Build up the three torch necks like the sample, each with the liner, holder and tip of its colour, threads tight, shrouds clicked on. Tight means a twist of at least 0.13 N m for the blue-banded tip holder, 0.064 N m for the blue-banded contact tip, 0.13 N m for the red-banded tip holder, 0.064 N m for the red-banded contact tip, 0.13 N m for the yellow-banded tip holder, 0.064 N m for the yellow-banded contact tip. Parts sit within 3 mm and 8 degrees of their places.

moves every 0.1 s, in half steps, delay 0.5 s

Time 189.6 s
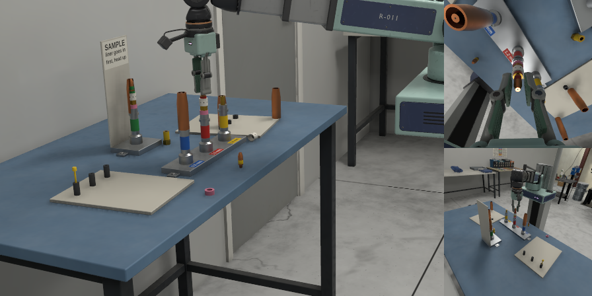C516 R487587680500600500427500568019e511534680

R500500500500354500500
R500500500500354500500
R500500500500354500500
R500500500500354500500
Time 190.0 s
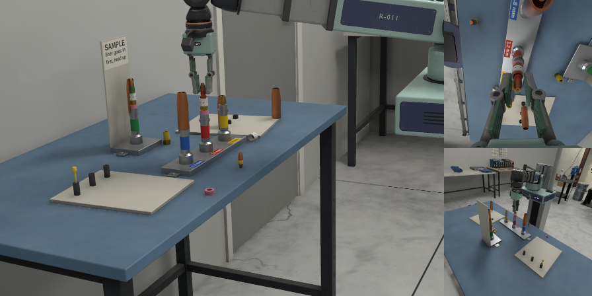C516 R487587680500600500400500502019e511534680

R500500500500354500500
R500500500500352500500
R500500500500352500500
R500500500500352500500
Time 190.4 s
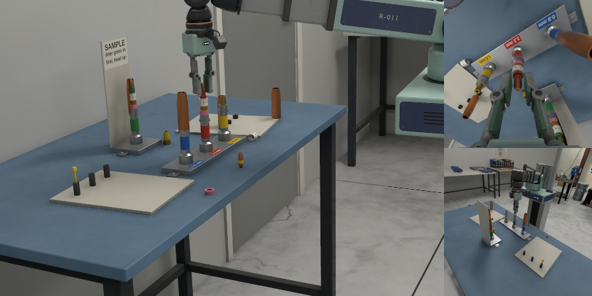C516 R487587680500600500431500428019e512534680

R500500500502354499500
R500500500502354499500
R500500500500354500500
R500500500500352500500
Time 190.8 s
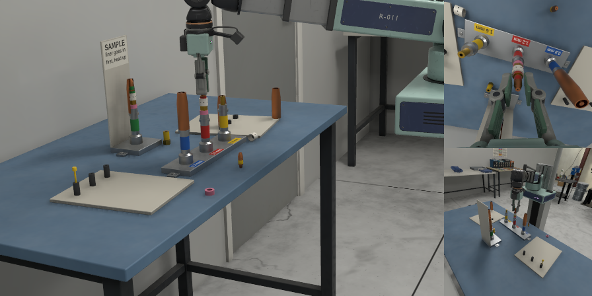C516 R487587680500600500517500401019e512534680

R500500500500352500500
R500500500500354500500
R500500500500354500500
R500500500500354500500
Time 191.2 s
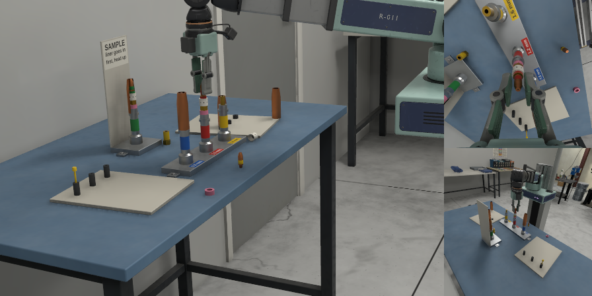C516 R487587680500600500578500438019e511534680

R500500500500354500500
R500500500500354500500
R500500500500360500500
R500500500500398500500
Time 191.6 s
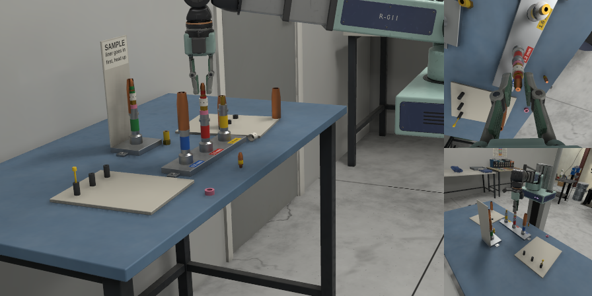C516 R487587680500600500599500516019e511534680

hold
R500500500500478500500
R500500500500494500481
hold
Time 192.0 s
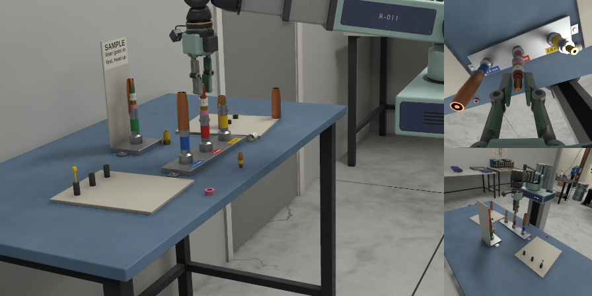C516 R487587680500600500556500583019e511534680

hold
hold
R500500500500508500500
R500500500500546500500
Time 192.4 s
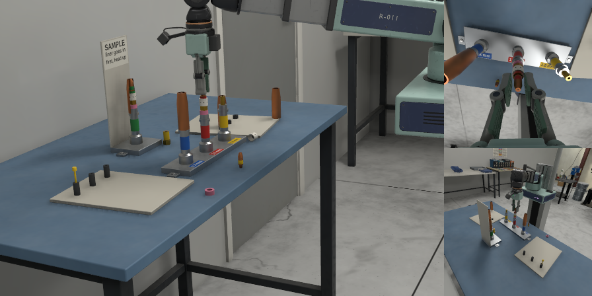C516 R487587680500600500524500597019e511534680

R500500500500590500500
R500500500500624500500
R500500500500640500500
R500500500500644500500
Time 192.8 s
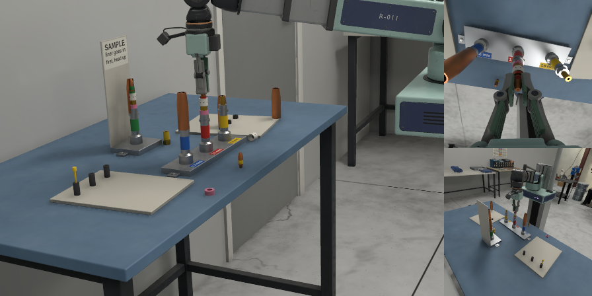C516 R487587680500600500525500597011e511534680

R500500500500646500500
R499500498500646500500
R499500498500646500500
R499498498500646500500
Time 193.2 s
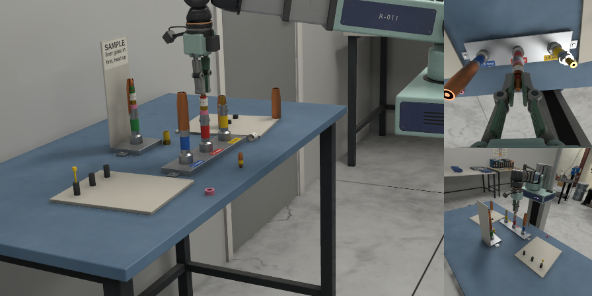C516 R487587680500600500567500574011e511534680

R500498500500646500500
R500498500500648500500
R500498500500648500500
R499498498500648500500
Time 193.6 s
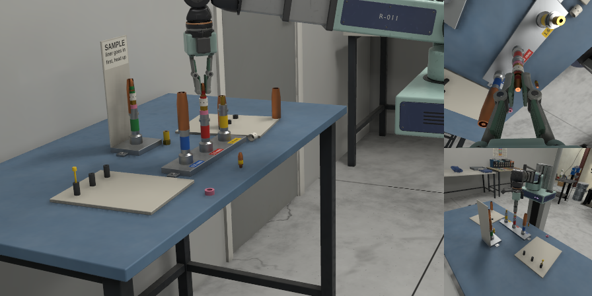C516 R487587680500600500600500501011e511534680

R499498498500646500500
R499498498500646500500
R500498500500646500500
R500498500500648500500
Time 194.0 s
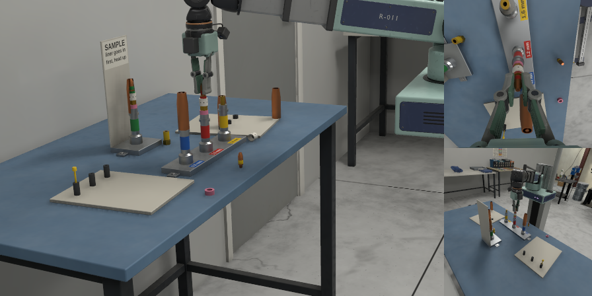C516 R487587680500600500568500427011e511534680

R500498500500648500500
R500498500500648500500
R500498500500646500500
R500498500500646500500
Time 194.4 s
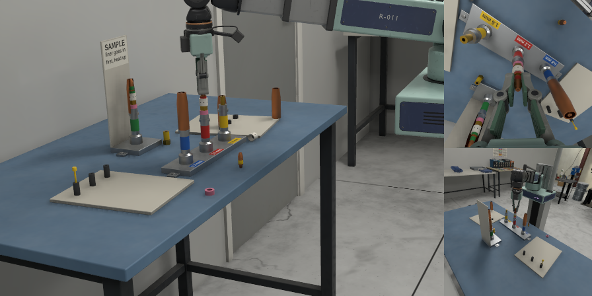C516 R487587680500600500492500400011e511534680

R500498500500646500500
R500498500500646500500
R500498500500648500500
R500498500500648500500
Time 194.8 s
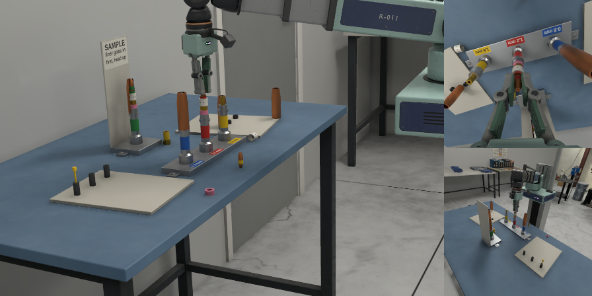C516 R487587680500600500421500439011e511534680

R500498500500648500500
R500498500500646500500
R500498500500638500500
R500498500502600499500
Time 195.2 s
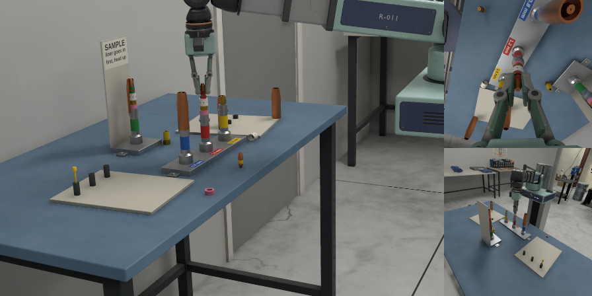C516 R487587680500600500404500527011e511534680

R500498500500556500500
hold
R500498500500508500500
hold
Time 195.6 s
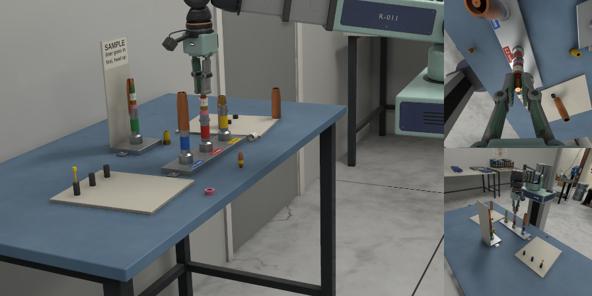C516 R487587680500600500446500584011e511534680

hold
hold
R500498500500500500510
R500498500500500500508
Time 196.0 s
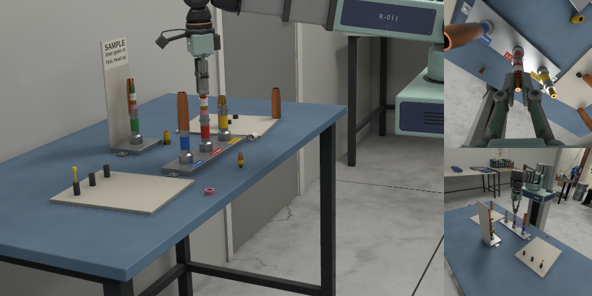C516 R487587680500600500477500597011e511534680

hold
hold
R500500500500474500500
R500500500500430500500
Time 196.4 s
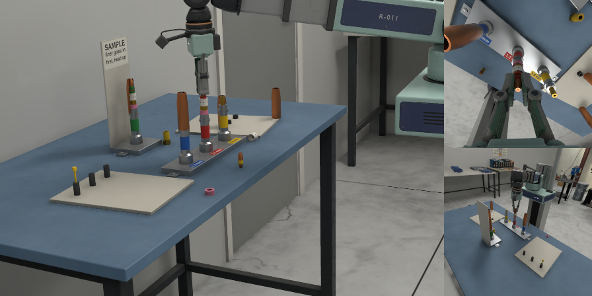C516 R487587680500600500478500597012e511534680

R500500500500390500500
R500500500500366500500
R500500500500358500500
R500500500500354500500
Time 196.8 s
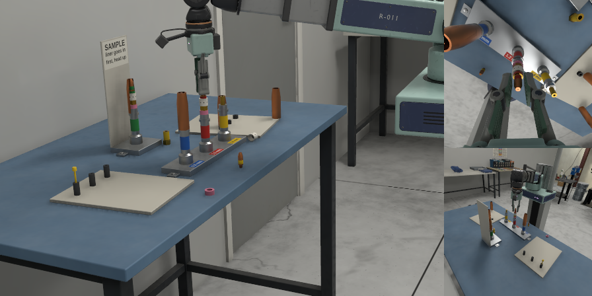C516 R487587680500600500475500597019e511534680

R500500500500352500500
R500500500500352500500
R500500500500352500500
R500500500500354500500
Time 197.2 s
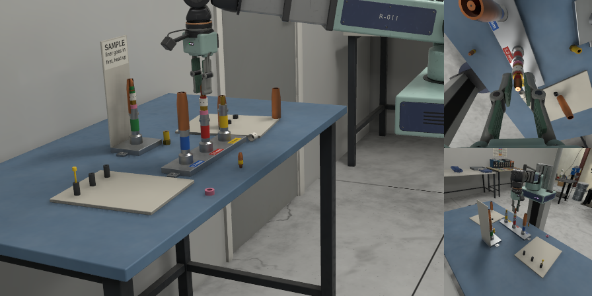C516 R487587680500600500420500560019e511534680

R500500500500354500500
R500500500500352500500
R500500500500352500500
R500500500500352500500
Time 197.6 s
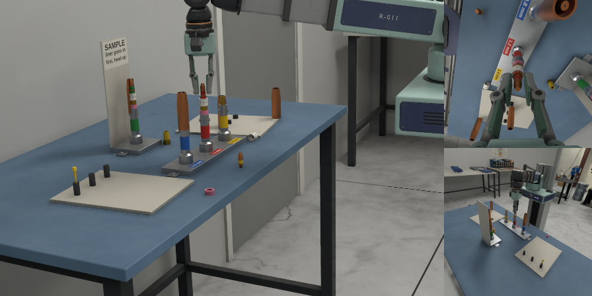C516 R487587680500600500402500481019e511534680

R500500500502378499500
R500500500502422499500
hold
hold
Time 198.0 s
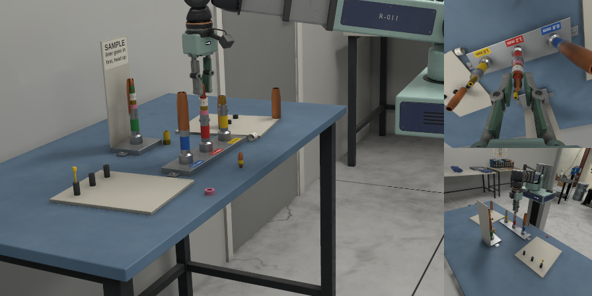C516 R487587680500600500448500415019e512534680

R500500500500496500481
hold
hold
hold
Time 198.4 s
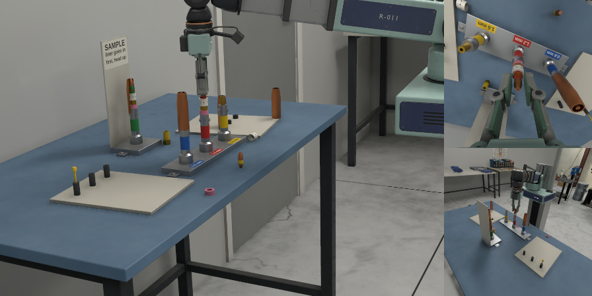C516 R487587680500600501499501400019e511534680

hold
hold
hold
hold
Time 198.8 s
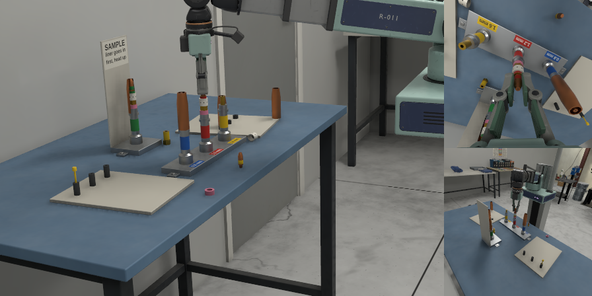C516 R487587680500600500501500400011e511534680

R500498500500548500500
R500498500500594500500
R500498500500628500500
R500498500500640500500
R500498500500646500500
R500500500500648500500
R500502500500648500500
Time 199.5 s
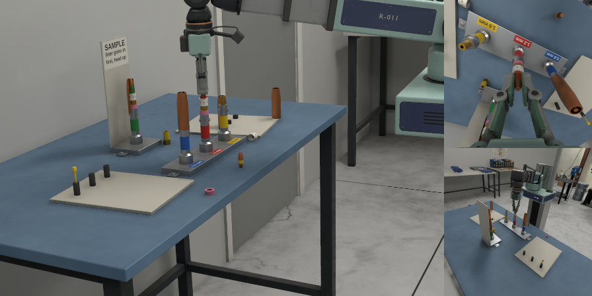C516 R487587680500600501488501401011e511534680

R500504500501646502500
R499506498501646502500
R499506498501648502500
R500506500500648500500
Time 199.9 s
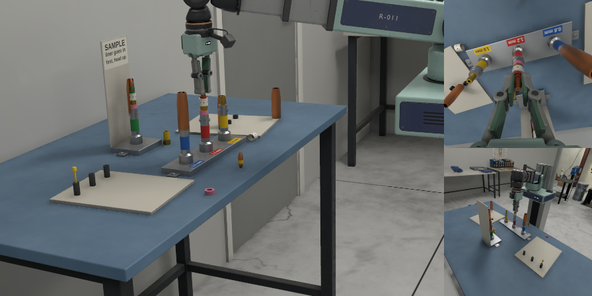C516 R487587680500600500421501438011e511534680

R500504500500648500500
R500504500500648500500
R500504500500640500500
R500502500500602500500
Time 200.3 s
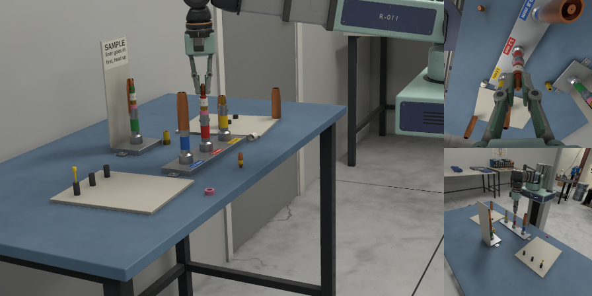C516 R487587680500600501401500516011e511534680

R500502500500558500500
hold
hold
hold
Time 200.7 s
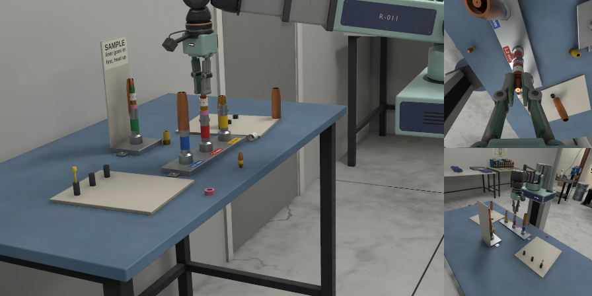C516 R487587680500600500445500584011e511535680

hold
R500502500500500500513
hold
hold
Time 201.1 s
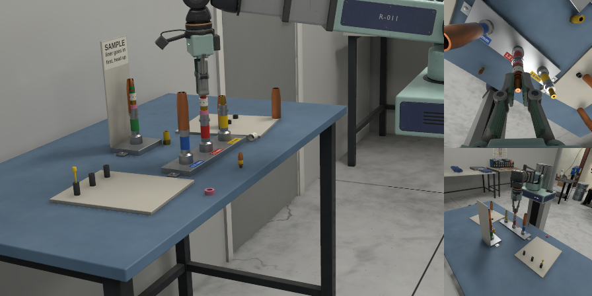C516 R487587680500600500477500597011e511535680

hold
hold
hold
R500488500
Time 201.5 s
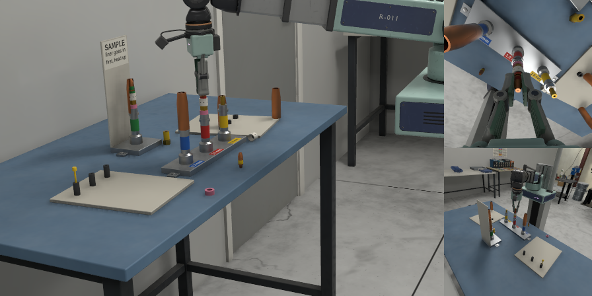C516 R487588680500600500477500597024e511535680

R500476500
R500460500
R502450504
R511446517500496500500
R522448536500492500517
R542464564500484500500
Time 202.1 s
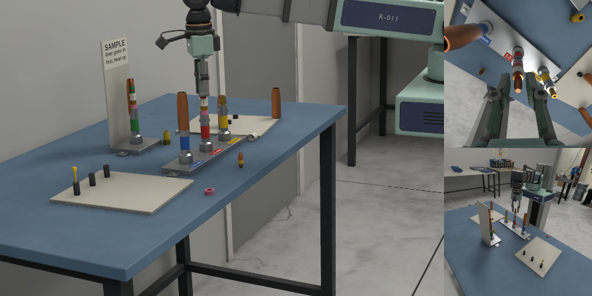C516 R487587680500600500477500597024e511534680

R556482588500478500500
R567502605500468500500
R570514613500460500500
R572524612500450500500
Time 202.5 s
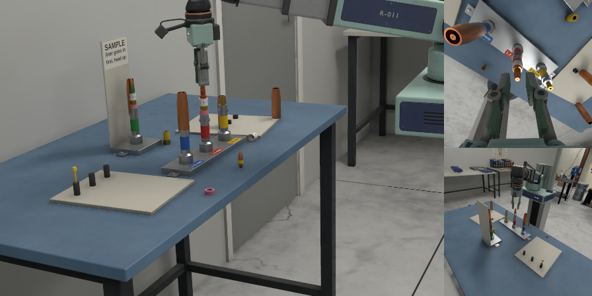C516 R487579682500600500476500597024e512527682

R571528614502442499500
R571530614502434499500
R571530614502428499500
R573530613500426500500
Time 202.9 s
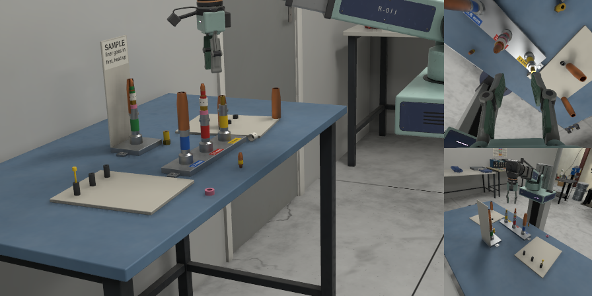C516 R496576696500600500463500593041e522526695

R572532612500426500500
R570532613502430499500
R570532613502436499500
R571532614502446499500
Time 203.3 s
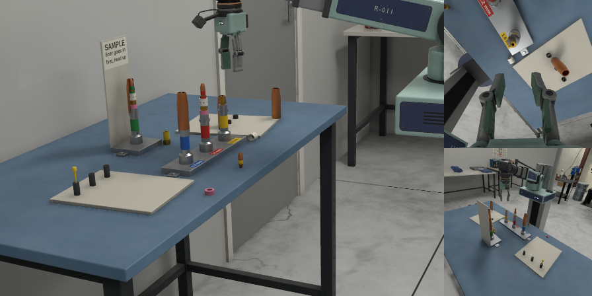C516 R508581715500600500435500576041e533530710

R570534613502454499500
R567538605502464499500
R558542592502472499500
R545542569502482499500
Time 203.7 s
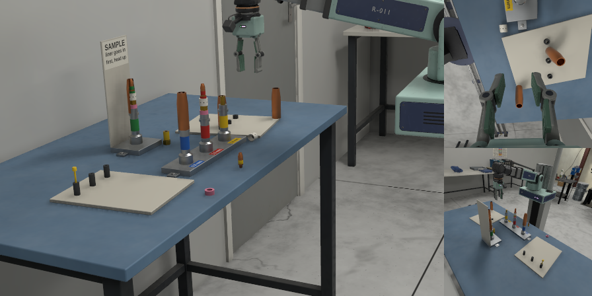C516 R520586733500600500410500543041e543534725

R529540546502488499500
R516528523
hold
R502506504
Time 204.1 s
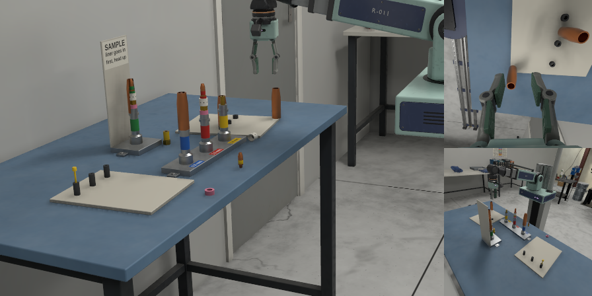C516 R532593753500600500402500518041e553539739

R501500502500500500500
R500500500
hold
R500508500
